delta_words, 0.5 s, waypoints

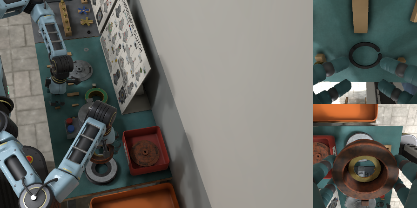R -12 1321 690, 0 100 0, -96 0 -27, 79, tips 19 -47 131, 19 48 131, -19 48 132, -19 -48 131. L -223 1549 1032, -20 98 -5, 27 0 -96, 36, tips 18 26 111, 19 -27 111, -19 -26 111, -19 26 111. Base. Camera 1553, 11 82 55, 99 -13 0

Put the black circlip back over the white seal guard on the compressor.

R up 2 tipaway 0 close 15t499537493i501444484m501445484r501555484 L down 8 close 1t500500499i500501499m500501499r500499499 B500500500
